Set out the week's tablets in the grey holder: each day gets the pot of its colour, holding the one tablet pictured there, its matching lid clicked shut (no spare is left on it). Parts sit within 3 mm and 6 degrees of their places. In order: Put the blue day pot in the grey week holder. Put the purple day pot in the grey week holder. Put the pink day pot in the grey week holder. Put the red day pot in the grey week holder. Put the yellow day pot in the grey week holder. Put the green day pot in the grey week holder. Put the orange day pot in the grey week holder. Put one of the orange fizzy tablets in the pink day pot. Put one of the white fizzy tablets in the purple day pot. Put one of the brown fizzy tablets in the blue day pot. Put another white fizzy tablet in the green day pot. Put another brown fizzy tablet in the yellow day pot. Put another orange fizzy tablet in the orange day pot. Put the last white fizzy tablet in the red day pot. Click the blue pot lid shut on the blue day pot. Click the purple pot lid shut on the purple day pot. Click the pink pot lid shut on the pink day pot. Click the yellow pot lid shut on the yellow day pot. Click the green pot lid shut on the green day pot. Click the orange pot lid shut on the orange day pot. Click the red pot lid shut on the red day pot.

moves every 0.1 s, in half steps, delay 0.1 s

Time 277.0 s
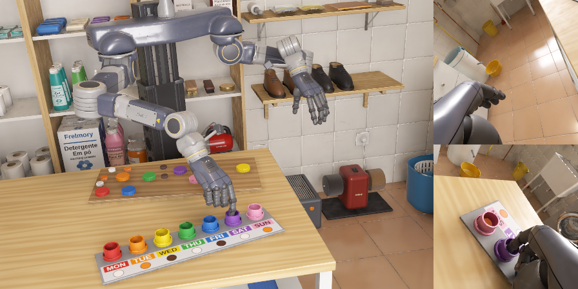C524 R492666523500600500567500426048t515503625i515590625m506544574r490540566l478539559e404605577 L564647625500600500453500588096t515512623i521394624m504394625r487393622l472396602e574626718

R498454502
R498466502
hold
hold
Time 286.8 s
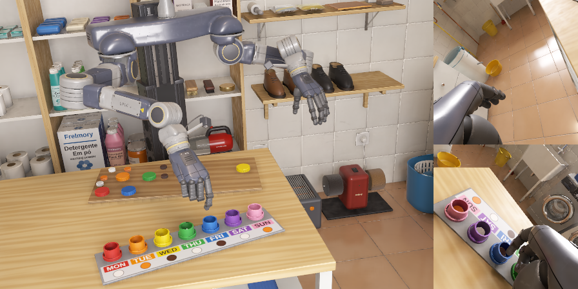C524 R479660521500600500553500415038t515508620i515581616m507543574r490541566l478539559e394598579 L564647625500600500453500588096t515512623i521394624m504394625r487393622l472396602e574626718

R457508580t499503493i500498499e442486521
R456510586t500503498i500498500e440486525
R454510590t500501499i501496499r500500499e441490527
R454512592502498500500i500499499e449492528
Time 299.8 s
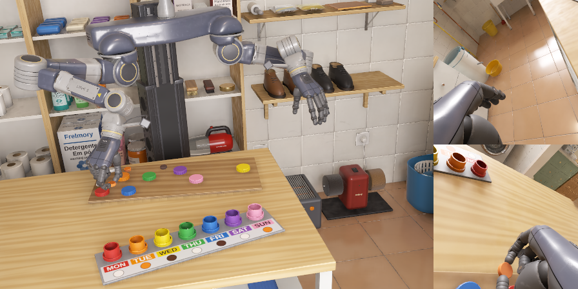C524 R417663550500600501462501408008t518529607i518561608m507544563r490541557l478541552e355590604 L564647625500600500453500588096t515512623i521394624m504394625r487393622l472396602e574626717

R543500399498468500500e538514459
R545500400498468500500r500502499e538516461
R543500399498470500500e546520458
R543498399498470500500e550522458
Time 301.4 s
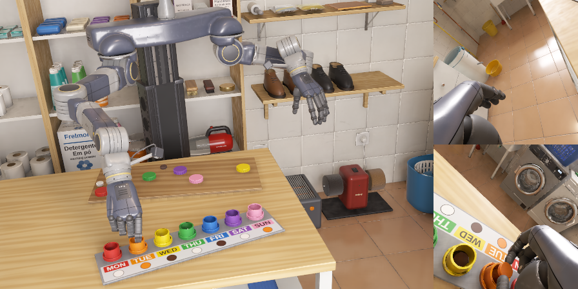C524 R443665490500600500529500404009t518529607i518561608m507545563r490543556l478542551e390607579 L564647625500600500453500588096t515512623i521394624m504394625r487393622l472396602e574626717

hold
hold
R500500504
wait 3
R498504502t499501499i501496498
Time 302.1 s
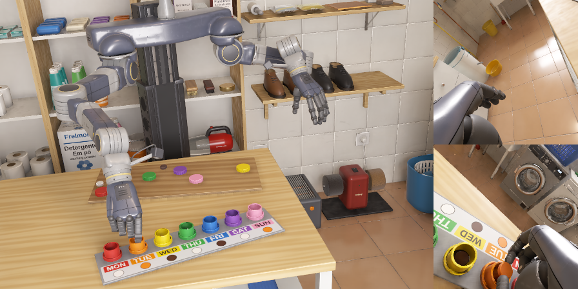C524 R443665490500600500529500404009t518529607i518561608m507545563r490543556l478542551e389607580 L564647625500600500453500588096t515512623i521394624m504394625r487393622l472396602e574626717

R498508502t500500499i500499500
R498506502t500498500i500501500
R498498504t500497500i500503500
R497484506500504500500t500496500i500504499
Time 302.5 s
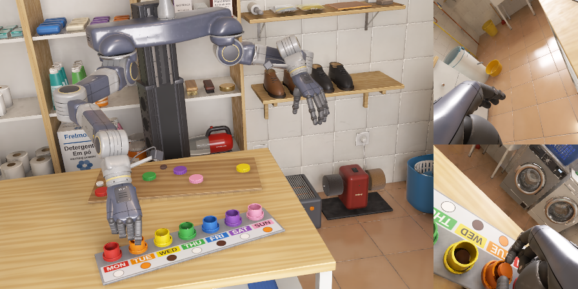C524 R442667490500600500529500404011t517528607i518563609m507545563r490543556l478542551e390608580 L564647625500600500453500588096t515512623i521394624m504394625r487393622l472396602e574626717

R495470514500508500500t499493500i499509499m500499503r500499502l500499501e494476499
R485472533500512500500t499492500i498511500m500499507r500496504l501498505e471466509
R473480554500516500500m500498507r500499505l500499503
R461490573500520500500m500500506r500499503l501498505
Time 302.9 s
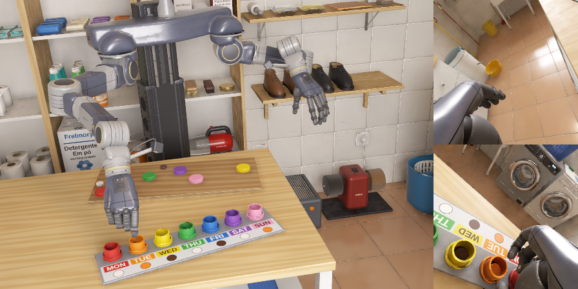C524 R440662495500600500522500403023t517520607i516573608m507544568r490541559l478541554e386603581 L564647625500600500453500588096t515512623i521394624m504394625r487393622l472396602e574626718

R456496584500524500500m500500505r500501504l500499504
R456498592502524500500r500500504e438468539
R455500594502524500500l500500502e442470541
R453498594500524500500r500500502e446474543
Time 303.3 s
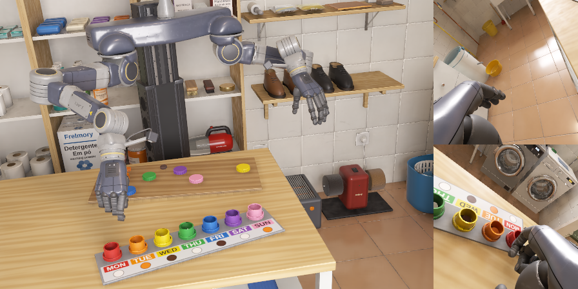C524 R431661513500600499505499400026t516518607i516575608m507543573r490541564l478539558e371597589 L564647625500600500453500588096t515512623i521394624m504394625r487393622l472396602e574626718

R453498596500524500500l501500501e450474546
R453500596502526500500r500499501e458480542
R453500594502526500500r500499501e458484544
R453500594502524500500e460486547
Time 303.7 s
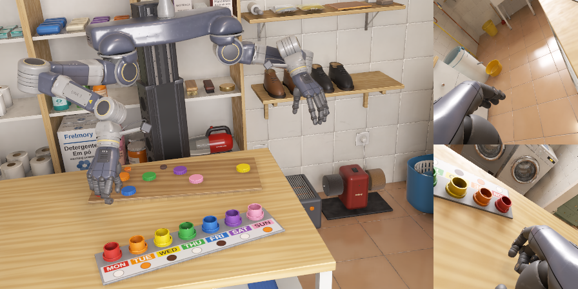C524 R421661533500600499486499401026t516518607i516575608m507543574r490541565l479539559e359591599 L564647625500600500453500588096t515512623i521394624m504394625r487393622l472396602e574626717

R453498594502524500500e466484547
R453498594502524500500e467486549
R453500594502524500500e467488551
R454506592502524500500e471492550
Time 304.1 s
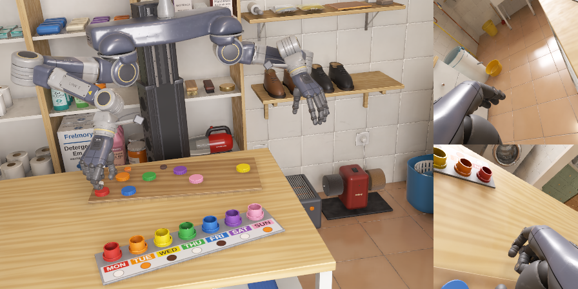C524 R411661554500600499469499405026t516518607i516575608m507543574r490540566l479539559e351588610 L564647625500600500453500588096t515512623i521394624m504394625r487393622l472396602e574626717

R456512588502524500500e476496546
R463522575502522500500
R471530558500520500500
R481532536500516500500
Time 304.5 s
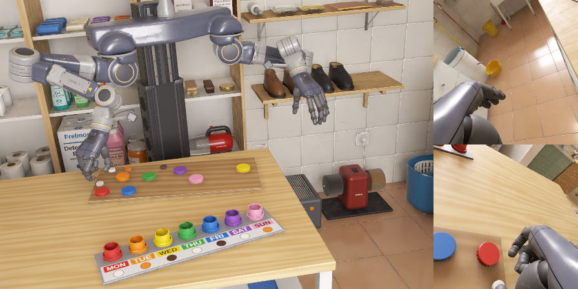C524 R402665571500600500453500412026t516518607i516575608m507543574r490540566l479539559e345588620 L564647625500600500453500588096t515512623i521394624m504394625r487393622l472396602e574626717

R490530519502512500500
R497520508502508502500
hold
R500500500500500500500
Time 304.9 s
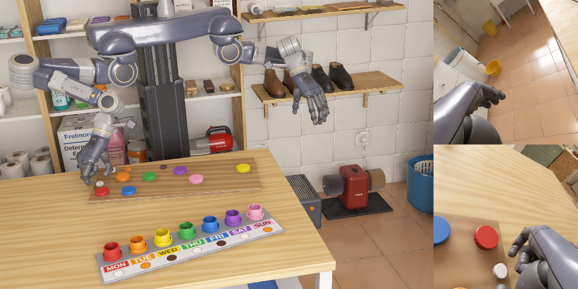C524 R401670575500600500446500416026t516518607i516575608m507543574r490540566l479539559e344593620 L564647625500600500453500588096t515512623i521394624m504394625r487393622l472396602e574626717

hold
hold
R498510502t500504500i500495500
R498522502t501512500i502488500e505508490
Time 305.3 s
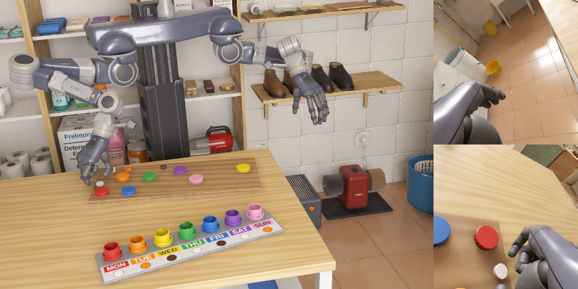C524 R400670575500600500446500416026t516518607i516575608m507543574r490540566l479539559e344593620 L564647625500600500453500588096t515512623i521394624m504394625r487393622l472396602e574626717

R500520500i502488500e503508490
R500512500
Ri500495500
Rt500497500i500499500
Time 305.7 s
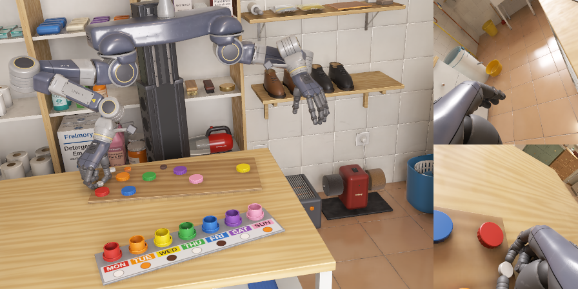C524 R400674574500600500446500416009t517529607i518563608m507543574r490540566l479539559e344595619 L564647625500600500453500588096t515512623i521394624m504394625r487393622l472396602e574626717

Rt499495499i500497499m500500499r500500499l500500499
R498500504t500499498i501495497m500500497r500500497l500500497
R498496504i501495497
R500490502t500505498i501494498m500500497r500500497
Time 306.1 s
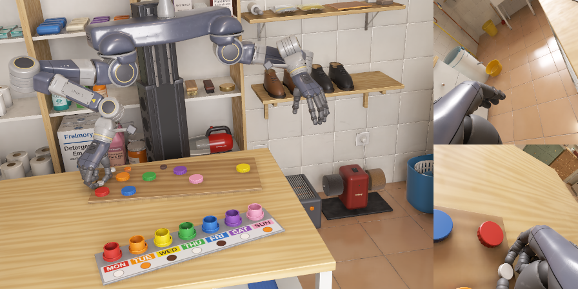C524 R400674575500600500446500416011t517526606i518560606m507543572r490540564l479539557e344595619 L564647625500600500453500588096t515512623i521394624m504394625r487393622l472396602e574626717

R500478500500496500500m500500497r500500497l501501498
R503468494500494500500t500504499i501494498m500500497l501501498
R506462478500490500500i501492497m500500497r500500497l501501498
R512460457500486500500m500500497l500500498e509470495
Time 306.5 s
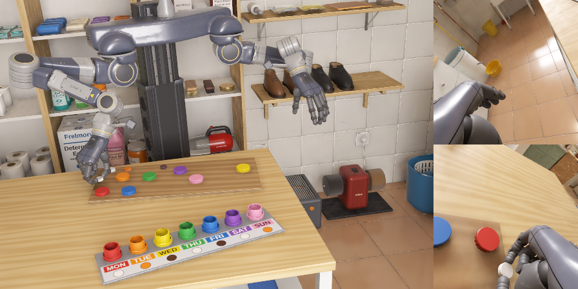C524 R401669573500600500449500414008t518528606i518561608m507543568r490540560l479540555e344592620 L564647625500600500453500588096t515512623i521394624m504394625r487393622l472396602e574626717

R520470434500482500500m500500497r500501497l500500498e516478477
R527482418500478500500e521492464
R528490408498478500500m500501498l500501498e524502458
R529494404498478498500e526508456
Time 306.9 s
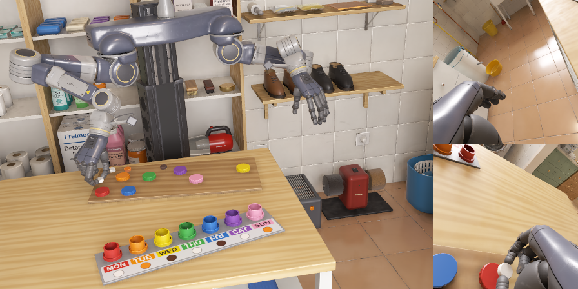C524 R406663558500600501462500408008t518528606i518561608m507543565r491541558l479540553e347588616 L564647625500600500453500588096t515512623i521394624m504394625r487393622l472396602e574626717

R529498404498478498500m500501498r499501499e530512453
R529498404498478500500
R531500404500478500500
R531500404500478500500r500501499e536522451
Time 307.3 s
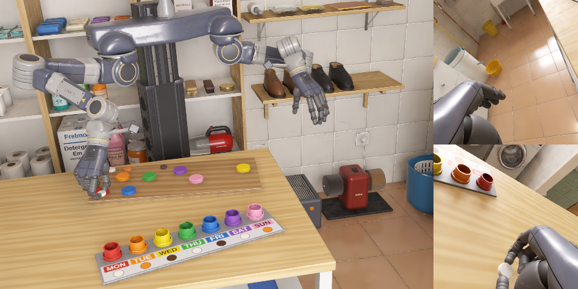C524 R412663536500600500478500403009t518528606i518561608m507545563r490542557l479541551e353590606 L564647625500600500453500588096t515512623i521394624m504394625r487393622l472396602e574626717

R529498402498476500500e540518453
R529498404498476500500e544520454
R529500404498478500500e550524452
R531500404498478500500
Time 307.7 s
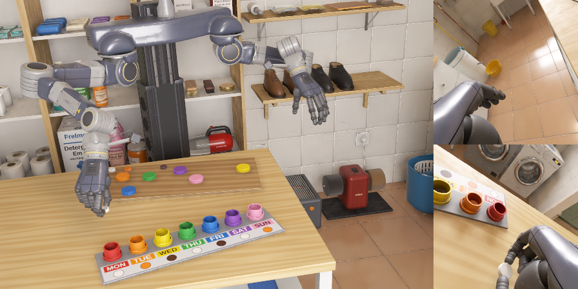C524 R419663515500600501495501400009t518528606i518561608m507545563r490542556l479541551e362594596 L564647625500600500453500588096t515512623i521394624m504394625r487393622l472396602e574626717

R528500406498478500500
R528500410498480500500
R525502420498482500500
R520504434498482500500
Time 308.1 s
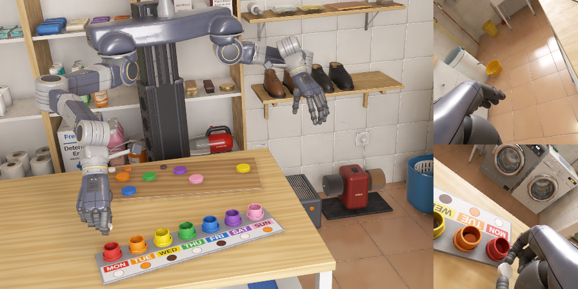C524 R425663494500600500511500401009t518528606i518561608m507545563r490542556l479541551e375601586 L564647625500600500453500588096t515512623i521394624m504394625r487393622l472396602e574626718

R512508453498486500500e556522475
R509512471500490500500
R503508486498494500500
hold
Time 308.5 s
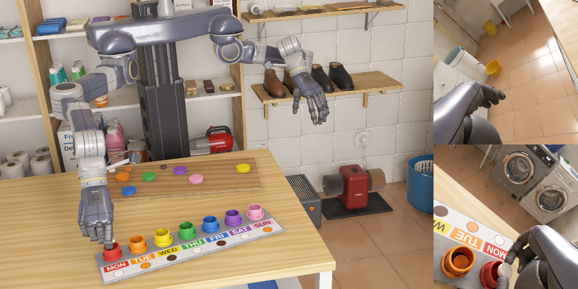C524 R428665484500600501520501402009t518528606i518561608m507545563r490542556l479541551e387606580 L564647625500600500453500588096t515512623i521394624m504394625r487393622l472396602e574626718

Rt498502498r500501500
hold
hold
hold
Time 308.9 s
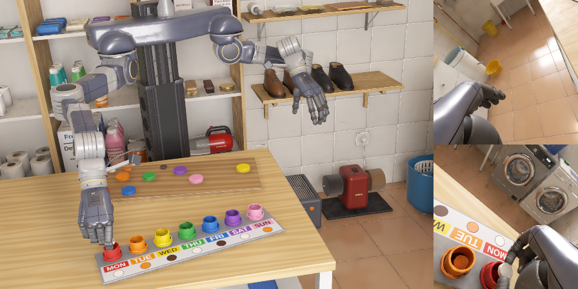C524 R428665484500600500521500402009t517528606i518560608m507545563r490543556l479541551e387607580 L564647625500600500453500588096t515512623i521394624m504394625r487393622l472396602e574626718

R502504504t500501499i501496498
R502508504t501500500i500499500
Rt500498500i500502500
R500498502t500497500i500503500
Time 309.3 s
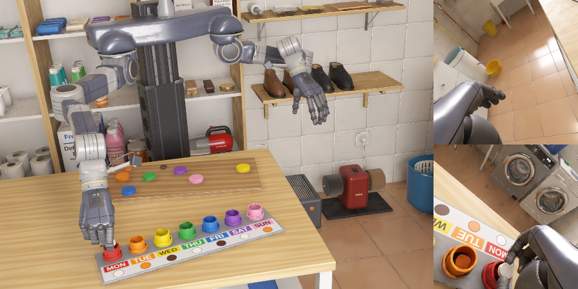C524 R428666484500600500521500402010t517528606i518561608m507545563r490543556l479541551e387608580 L564647625500600500453500588096t515512623i521394624m504394625r487393622l472396602e574626718

R502486504t499496500i499504499
R503474506t499492500i499510499m500499503r500499502l500499501
R509464517t497487506i497517503m500499506r500500504l500499504
R517462530t498485513i498522515m500500507r500499504l500499503
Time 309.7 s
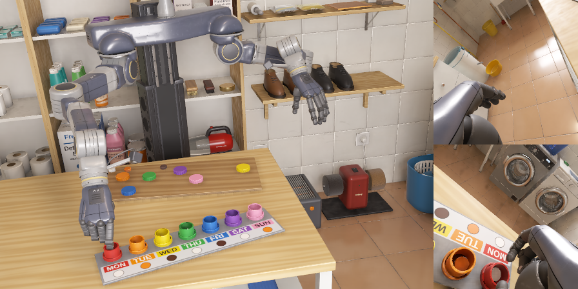C524 R429663485500600500521499402021t516521607i517569608m507544564r490542557l478541552e387607580 L564647625500600500453500588096t515512623i521394624m504394625r487393622l472396602e574626718

R528472545t501484516i499518517m500500506l501499505e479472508
R535486553t501491511i500510511m500500505r500497504e479472510
R537496556m500500504r500498504l500499504
R534500549t499499502r500499504l500500502
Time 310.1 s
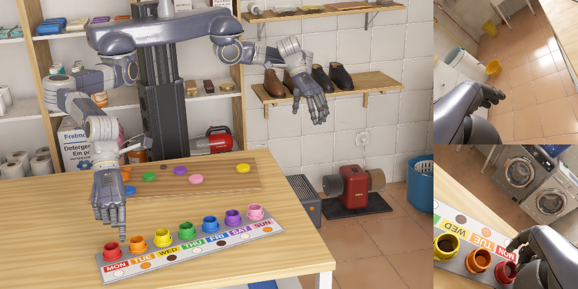C524 R436658494500600499521499402048t516504624i515591625m507544572r490540562l479539557e382601582 L564647625500600500453500588096t515512623i521394624m504394625r487393622l472396602e574626718

R523506538502500500500t500499500l500500502
R516510526t499499500r500500502
R507508513
hold
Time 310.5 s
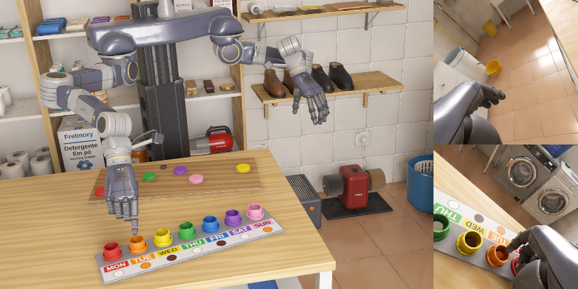C524 R440660501500600500521500402049t515503624i515591625m507544574r490540566l479539560e380599584 L564647625500600500453500588096t515512623i521394624m504394625r487393622l472396602e574626717

hold
hold
R498518502
R496536504
R496536504e502514498
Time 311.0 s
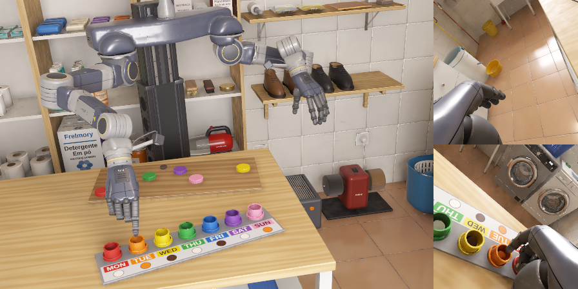C524 R440662501500600500521500402049t515503624i515591625m507544574r490540566l479539560e380600584 L564647625500600500453500588096t515512623i521394624m504394625r487393622l472396602e574626717

R498522502
R504510502
R506502503
R504496502i500499500
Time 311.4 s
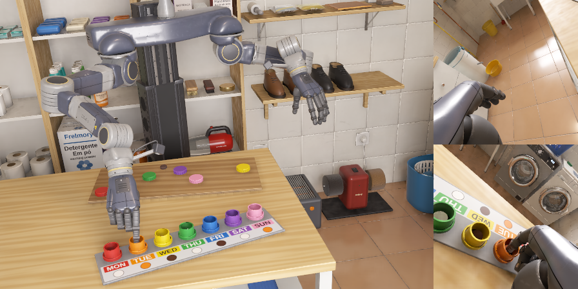C524 R440667501500600500521500402049t515503624i515591625m507544574r490540566l479539560e380602583 L564647625500600500453500588096t515512623i521394624m504394625r487393622l472396602e574626718

R502486500
R500466500
R500452502
R500466504
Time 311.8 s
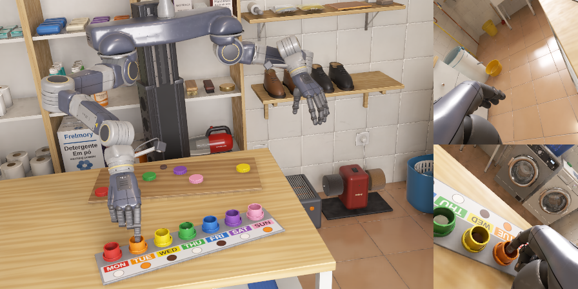C524 R441664501500600500521500402049t515503624i515590625m507544574r490540566l479539560e380601583 L564647625500600500453500588096t515512623i521394624m504394625r487393622l472396602e574626718

R500486504
hold
hold
R494500520500498500500t500502499i500497496
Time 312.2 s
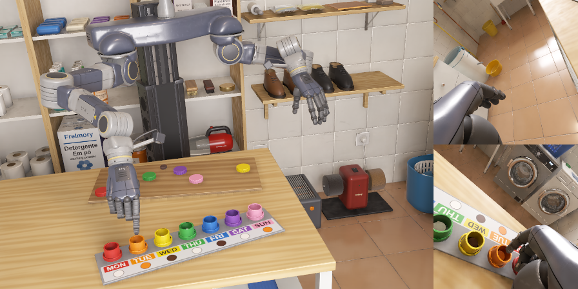C524 R441660502500600500521500402049t515503624i515590625m507544574r490540566l479539560e380599583 L564647625500600500453500588096t515512623i521394624m504394625r487393622l472396602e574626718

R488500541500494500500t500505493i500495493e468490517
R480498563500492500500t501506498i500497500e453482528
R477498580500490500500t500507499i500495501m500500498r500501498l500500498e442484537
R474498594500488500500t500500498i500499497m500500501r499500500l501500500e438484545
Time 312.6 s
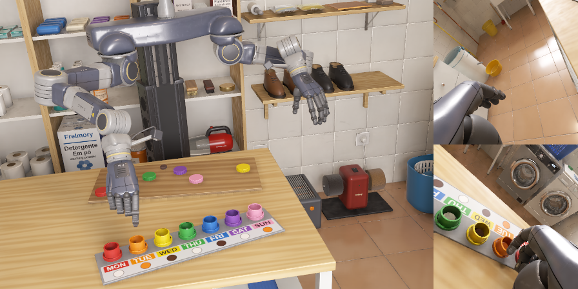C524 R439660509500600500524500403042t515508620i515586621m507544574r490540566l479539560e373597587 L564647625500600500453500588096t515512623i521394624m504394625r487393622l472396602e574626718

R473498600500486500500t500499498i500500499m500500501e435484552
R473500604500486500500t500502499i500499501m499500500r500500499l500500499e437492557
R473498604502486500500t500499498i500502500m499500500r501500500l500500501e443490559
R471500604502484500500t500502500i500497498m500500499l500500499e446488563
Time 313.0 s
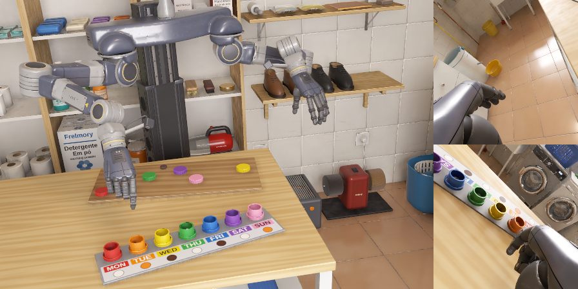C524 R433660530500600499534499406039t515510620i515585622m506544574r490540566l479539559e359594599 L564647625500600500453500588096t515512623i521394624m504394625r487393622l472396602e574626717

R471502602502484500500t500505499i501494497m500500497r500500498l500500498e448494568
R474512594502486500500t500498498i500501497m500500501r499500501l500500501e458496563
R479522582502488498500t500499499i500502500m500500501r499500501l500500501
R487528555500492500500t500502499i500499500m500499500r500501500l501500500
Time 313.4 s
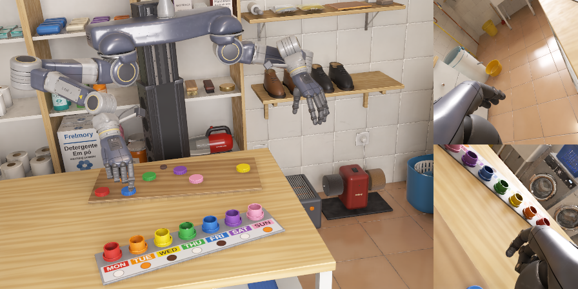C524 R427661552500600500544500410034t515513619i515580619m506544572r490540564l479539558e348592613 L564647625500600500453500588096t515512623i521394624m504394625r487393622l472396602e574626717

R493530530500494500500t500498499i500502499m500500501r500500501l501500500
R497520514
Rr500500501l500500501
hold
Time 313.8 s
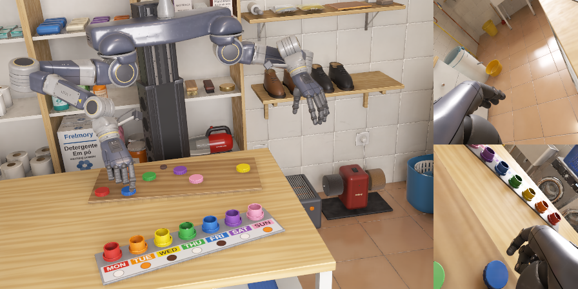C524 R425667560500600500548500412038t515510617i515583618m506543574r490540566l479539559e344595619 L564647625500600500453500588096t515512623i521394624m504394625r487393622l472396602e574626717

hold
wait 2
R498500500
hold
R500498500
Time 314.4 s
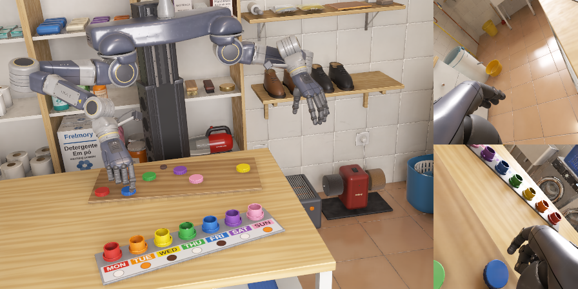C524 R425667560500600500548500412040t515509617i515585618m506544574r490540566l479539560e344595619 L564647625500600500453500588096t515512623i521394624m504394625r487393622l472396602e574626717

hold
hold
R500526502t500502496i500496494
R500548504t501512489i501488490
R500538504
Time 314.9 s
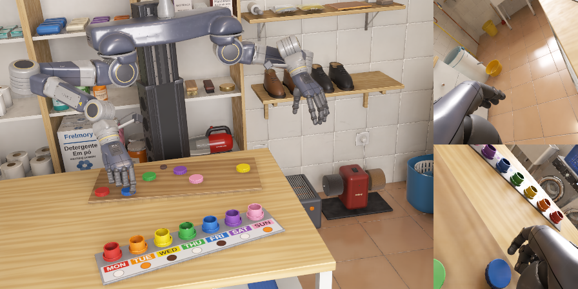C524 R425670560500600500548500412037t515511615i515581614m506544574r490540566l479539560e344597618 L564647625500600500453500588096t515512623i521394624m504394625r487393622l472396602e574626717

R498516502t501510494i501491496
Rt500502499
Rt500499500i501494499m500500499r500500499l500500499
R500498502t500501500i501492498m500500497r500500497l500500497
